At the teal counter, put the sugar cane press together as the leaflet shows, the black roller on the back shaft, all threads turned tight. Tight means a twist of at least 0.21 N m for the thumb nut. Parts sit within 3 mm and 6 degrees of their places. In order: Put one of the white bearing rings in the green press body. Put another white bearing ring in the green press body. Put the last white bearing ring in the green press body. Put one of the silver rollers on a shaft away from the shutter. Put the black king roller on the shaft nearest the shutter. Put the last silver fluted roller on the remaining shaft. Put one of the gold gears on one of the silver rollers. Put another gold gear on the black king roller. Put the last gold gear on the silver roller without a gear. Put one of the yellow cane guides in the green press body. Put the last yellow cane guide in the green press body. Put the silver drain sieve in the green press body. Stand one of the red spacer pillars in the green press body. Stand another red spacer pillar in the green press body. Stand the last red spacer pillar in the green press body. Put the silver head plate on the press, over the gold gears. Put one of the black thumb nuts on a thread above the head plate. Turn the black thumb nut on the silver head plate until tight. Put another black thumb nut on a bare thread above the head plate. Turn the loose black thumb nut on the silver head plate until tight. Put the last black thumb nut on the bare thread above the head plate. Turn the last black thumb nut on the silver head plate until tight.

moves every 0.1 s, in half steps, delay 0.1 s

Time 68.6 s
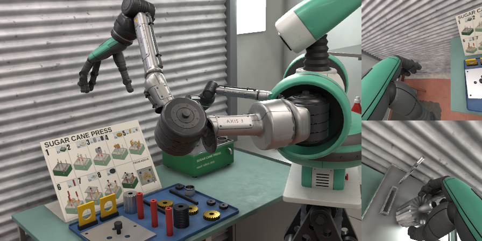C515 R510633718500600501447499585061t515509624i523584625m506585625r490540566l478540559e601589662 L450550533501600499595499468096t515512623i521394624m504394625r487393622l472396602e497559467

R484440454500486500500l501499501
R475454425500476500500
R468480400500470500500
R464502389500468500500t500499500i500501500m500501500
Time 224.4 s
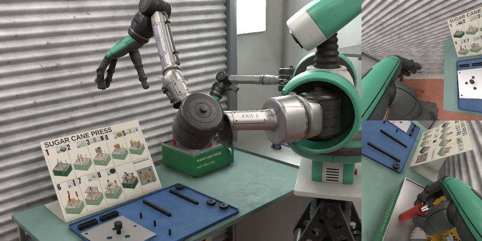C515 R525632713502600497415500448012t514530624i524559625m506555625r490543556l478542551e603576674 L460550542501600499595499468096t515512623i521394624m504394625r487393622l472396602e506559476

hold
Rt501509498i499495499m500497499
Rt501500500i500499500m500499500
R500500500t500499500i500501500m500501500
R500500500t500499500i500502500m500502500
Rt500499500i500503500m500503500
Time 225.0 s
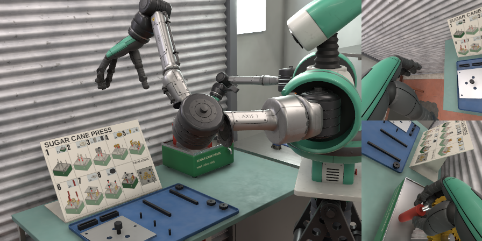C515 R525632713502600497415500448015t514528625i524560625m506556625r490543556l478542551e602576674 L460550542501600499595499468096t515512623i521394624m504394625r487393622l472396602e506559476

Rt500498500i500503500m500503500
Rt501493500i500507500m500511500r500499504l500499503
Rt501494500
Rt501498500r500498507l501498506
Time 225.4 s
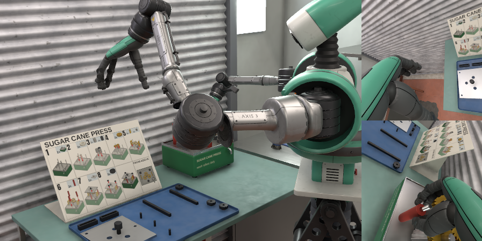C515 R525632713502600497415500448025t514524625i524565625m506564625r490542558l478541552e602576674 L460550542501600499595499468096t515512623i521394624m504394625r487393622l472396602e506559476

Rt500502500l500499503
R500498500i500501500r500500503
Rr500500502l500500502
R500488500t500501500r500500502
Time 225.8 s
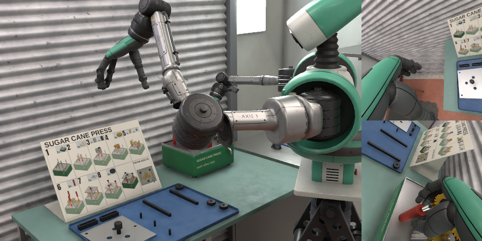C515 R525632713502600497415500448029t515524625i524568625m506568625r490541563l478540556e603576674 L460550542501600499595499467096t515512623i521394624m504394625r487393622l472396602e506559476

R500474500
R505458493r500500502l501500502
R517450481r500499501
R529456466
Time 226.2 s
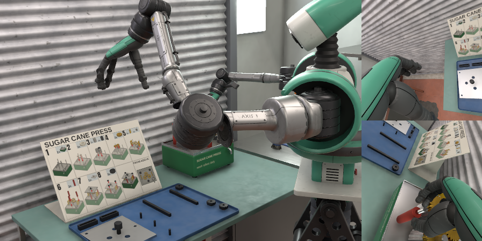C515 R526625712501600497415500448029t515525625i524569625m506568625r490541566l479540559e606573675 L459550542501600499595499467096t515512623i521394624m504394625r487393622l472396602e506559476

R540476452
R540492450
R533498460
R518500474
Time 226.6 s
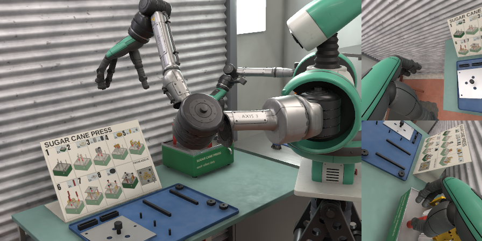C515 R533622703501600498415500448029t515525625i524569625m506568625r490540566l479540559e621569675 L460550542501600499595499467096t515512623i521394624m504394625r487393622l472396602e506559476

R508502488
hold
hold
hold
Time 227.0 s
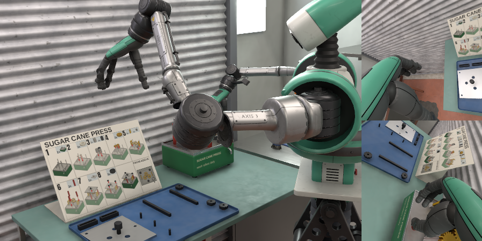C515 R534622701502600497415500448029t515525625i524569625m506568625r490540566l479540559e622568675 L459550542501600499595499467096t515512623i521394624m504394625r487393622l472396602e506559476

R500498500
hold
B502504500
B508515500
B516529500
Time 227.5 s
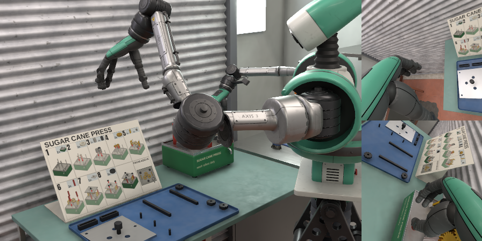C515 R534622701501600497415500448029t515525625i524569625m506568625r490540566l479540559e622568675 L460550542501600499595499468096t515512623i521394624m504394625r487393622l472396602e505559476

B522539500
B524544500
B522541500
B516531500
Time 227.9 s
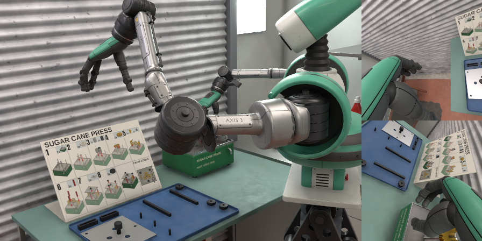C515 R519622688502600497415500448029t515525625i524569625m506568625r490540566l479540559e606568661 L445551529501600499595499468096t515512623i521394624m504394625r487393622l472396602e490559462

R512502508500500500500 B508515500
R519504515
hold
hold
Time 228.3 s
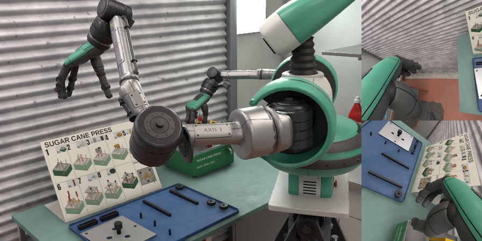C515 R515622684502600498415501448029t515525625i524569625m506568625r490540566l479540559e603568658 L440550524501600500595499467096t515512623i521394624m504394625r487393622l472396602e487559459

hold
hold
hold
hold
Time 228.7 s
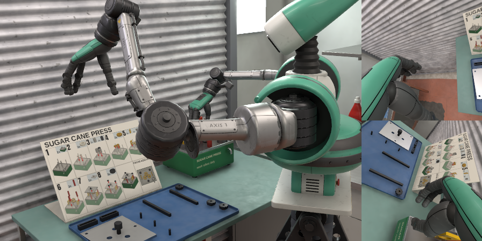C515 R515622684502600497415500448029t515525625i524569625m506568625r490540566l479540559e603568658 L440550524501600500595499468096t515512623i521394624m504394625r487393622l472396602e487559459

hold
hold
hold
R489488486500502500500
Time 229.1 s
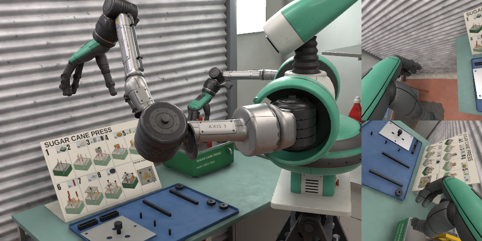C515 R516622685502600497415500448029t515525625i524569625m506568625r490540566l479540559e603568658 L441550525501600499595499467096t515512623i521394624m504394625r487393622l472396602e487559459

R478480469500504500500t500499500i500501500m500501500
R464492445502508500500
R453514429502512500500t500498500i500502500m500502500
R445530416500514500500
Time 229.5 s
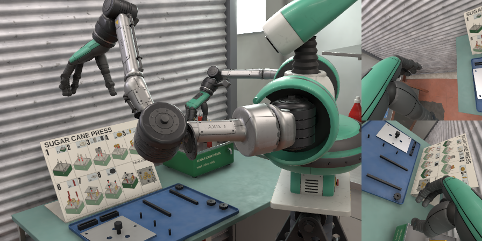C515 R510621677502600498413501451030t515524625i524569625m506569625r490540566l479540559e604568658 L440550524501600499595499468096t515512623i521394624m504394625r487393622l472396602e487559459

R441532411500516502500m500502500
R439532407500516502500
R439530407500516502500t500499500i500501500
R439530407500516502500
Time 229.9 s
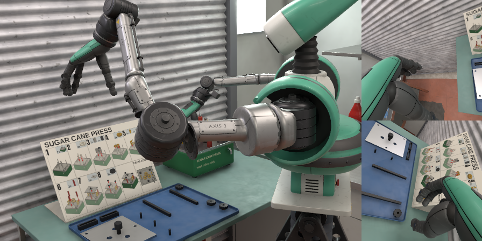C515 R500626661502600498408501460033t515523625i524571625m506571625r490540566l479540559e601570658 L441550525501600499595499467096t515512623i521394624m504394625r487393622l472396602e487559459

R439530409500516502500t500498500i500502500m500501500
R439530409500516500500
R439530409500516500500t501498500m500502500e442526494
R439530409500516502500
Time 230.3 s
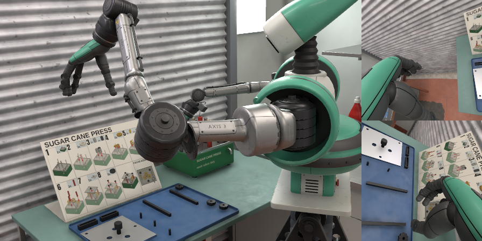C515 R486634640501600498404501472036t514521625i524573625m506572625r490540566l479540559e589577657 L441550525501600499595499467096t515512623i521394624m504394625r487393622l472396602e487559459

R439530409500516502500t500498500i500501500
R439530409500516502500t500499500
R439530409502516502500t500498500i500502500m500501500
R440530411502516502500
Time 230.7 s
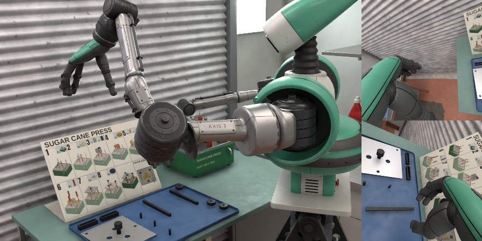C515 R473640622500600498402500482039t515520625i524574625m506574625r490540566l479540559e575585653 L441550525501600499595499467096t515512623i521394624m504394625r487393622l472396602e487559459

R440532411502516500500m500502500
R439532409500516500500
R439532409500516502500t500499500i499501500m500502500
R441532409502516502500e424528438
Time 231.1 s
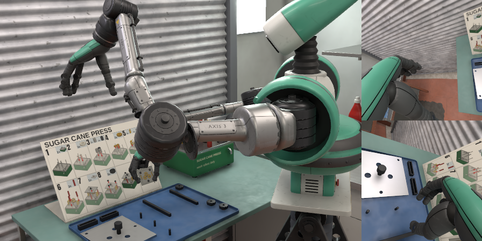C515 R461646604500600498400500493042t515519625i524575626m506575626r490540566l479540559e559593643 L441550525501600499595499468096t515512623i521394624m504394625r487393622l472396602e487559459

R441532409502516500500t500498500i500502500
R439530409502516500500
R440532413500516502500m500501500
R450538426500514502500
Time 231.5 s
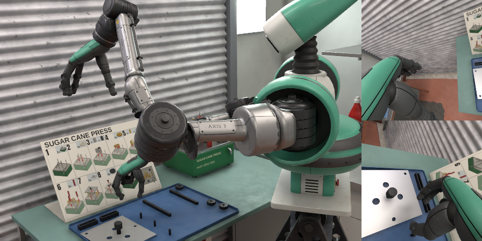C515 R448652585500600499400500504045t515517625i524577625m506577626r490540566l479540559e544597627 L441550525501600499595499467096t515512623i521394624m504394625r487393622l472396602e487559459

R464542444502510502500
R481530471502506500500
R494512491
R501502504
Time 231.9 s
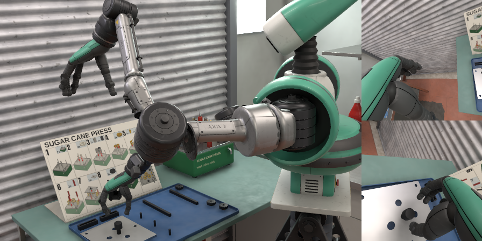C515 R442659575500600500400500510045t515517625i524577625m506577626r490540566l479540559e539600617 L441550524501600499595499467096t515512623i521394624m504394625r487393622l472396602e487559459

hold
hold
hold
R500516500
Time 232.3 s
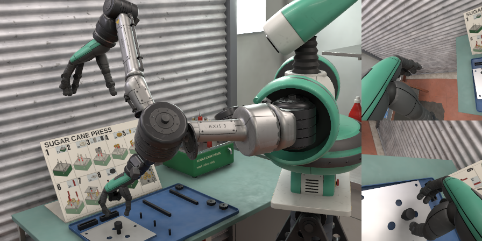C515 R442659575500600500400500510045t515517625i524577625m506577626r490540566l479540559e539600617 L441550525501600499595499467096t515512623i521394624m504394625r487393622l472396602e487559459

R500532500
R500540498
R500536498e498506490
R500536498
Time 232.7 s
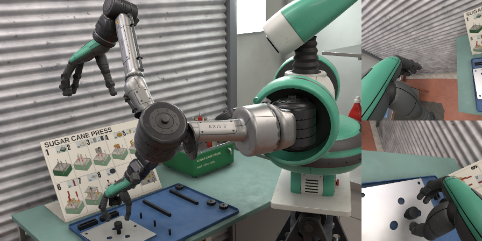C515 R442665575500600500400500510045t515517625i524577625m506577626r490540566l479540559e539602615 L441550525501600499595499467096t515512623i521394624m504394625r487393622l472396602e487559459

R500536502t500504500i500497500m500497500
R500534500t500506500i500495500m500495500
R500528500i500495500m500495500
R500516500t500505500i500494500m500494500
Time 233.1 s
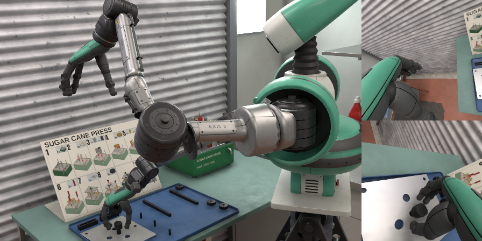C515 R442672575500600500400500510038t515521625i524573626m506574626r490540566l479540559e539603613 L441550525501600499595499467096t515512623i521394624m504394625r487393622l472396602e487559459

Rt500505500i500494500m500494500
R500500500500500502500t500505500i500494500m500494500
Rt500505500i500494500m500494500
Rt500505500i500494500m500494500
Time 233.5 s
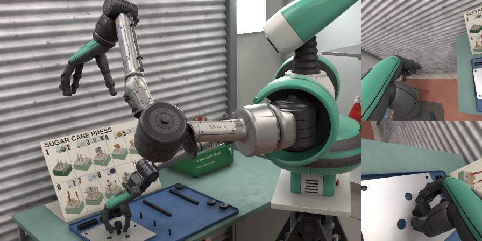C515 R441674575499600500400499510025t515526625i524566626m506567626r490540566l479540559e539604613 L441550525501600499595499467096t515512623i521394624m504394625r487393622l472396602e487559459

Rt500505500i500494500m500494500
Rt500500499i500494500m500494500
Ri500494500m500494500
R500500500i500494500m500494500
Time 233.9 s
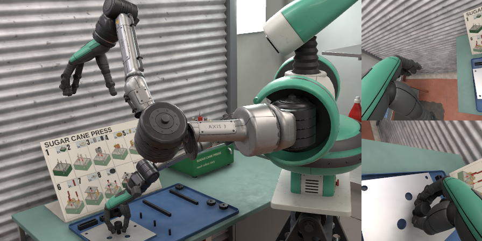C515 R442674575499600500400499510016t515529625i524559626m506560626r490540566l479540559e539604613 L441550525501600499595499467096t515512623i521394624m504394625r487393622l472396602e487559459

Rm500494499
Ri499499499m500494499
Rt500504500i499496499m500499499
Rt501509498i498494498m500498498r500501498l500500498
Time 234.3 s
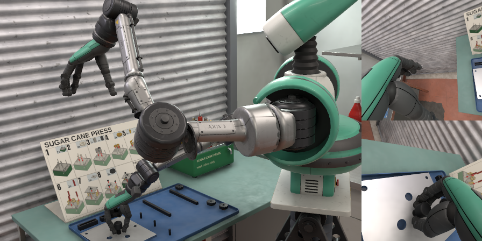C515 R441674575499600500400499510012t515528624i524557626m506553625r490540566l479540559e539604612 L441550525501600499595499467096t515512623i521394624m504394625r487393622l472396602e487559459

Rt501513497i498491497m500496497r500500497
Rl501500497
Rt501512497i498491497m500495498r500500497
Rr500500497l501501498
R502496500l500500498
Rr500500497l500500498
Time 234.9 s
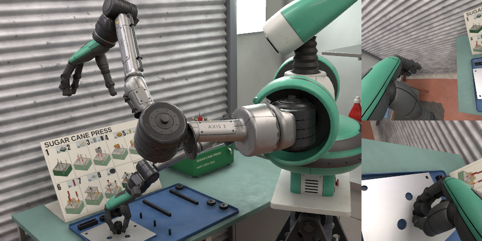C515 R442674575499600500400499510009t515530624i524556626m506553624r490540561l479540555e539604612 L441550525501600499595499467096t515512623i521394624m504394625r487393622l472396602e487559459

R502496500
Rr500501497l500501498
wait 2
R502474500r500501498l500501498
R505448503t501512497i498490497m499495498
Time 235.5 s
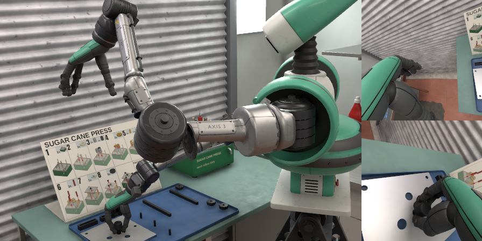C515 R442673575499600500400499510009t515530624i524556626m506553625r490541557l478541552e539604613 L440550525501600499595499467096t515512623i521394624m504394625r487393622l472396602e487559459

R509418519500506500500t501515496i498489496m499494497r500501499
R521402539500512500500t502516495m499493497r499502499e514470556
R536408565500520500500t502517494i497488495e528472568
R547426583500528500500e541478572
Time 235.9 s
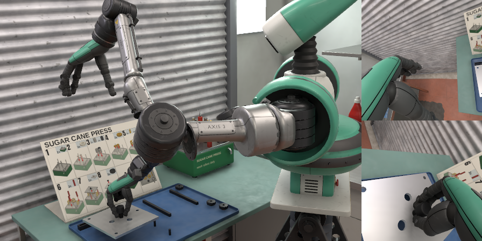C515 R445659580499600500401499515008t514531624i524556626m506552624r490542556l478542551e541601620 L440550525501600500595499467096t515512623i521394624m504394625r487393622l472396602e487559459

R554442596500532498500e549482569
R554446598500532498500e550482564
R552444596500532500500e551478560
R554446596500532500500e552476554
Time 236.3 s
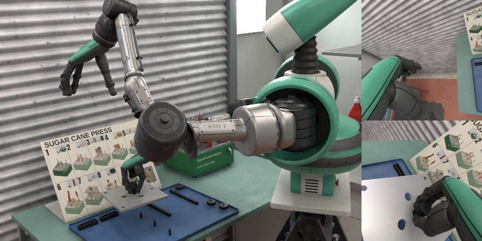C515 R456647601499600500408499538007t515531623i524556626m505552625r490543556l478542551e553596637 L441550525501600499595499467096t515512623i521394624m504394625r487393622l472396602e487559459

R554446596500532500500e553474549
R554446598500532498500e553472545
R554448598500532498500e552472542
R554448600500532498500e554470539
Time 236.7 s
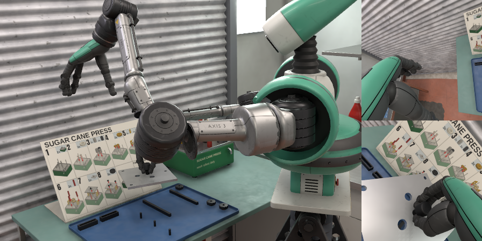C515 R467637621499600500418499558007t515531623i524556626m505552625r490543556l478542551e564591646 L441550525501600499595499467096t515512623i521394624m504394625r487393622l472396602e487559459

R554452600500534500500e553468535
R554454600500534500500e552468531
R554454600500534500500e554470527
R556454600500532500500e553468523
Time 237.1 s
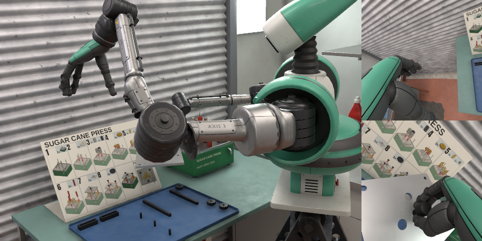C515 R478629641499600500434499575007t515531623i524556626m505552625r490543556l478542551e575585653 L441550525501600499595499467096t515512623i521394624m504394625r487393622l472396602e487559459

R556458600500532498500e550470520
R556462600500532498500e550468518
R556464600500534500500e545470514
R556464600500534500500e541470511
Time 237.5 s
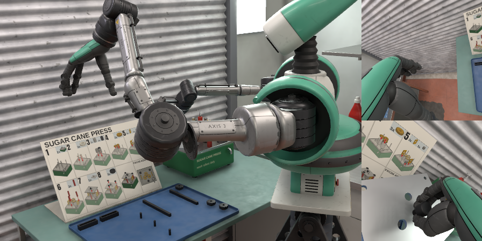C515 R487623659500600500450500586007t515531623i524556626m505552625r490543556l478542551e583580656 L441550525501600499595499467096t515512623i521394624m504394625r487393622l472396602e487559459

R556466600500534500500
R557466602500534500500
R559470601500534500500
R559470601500534500500
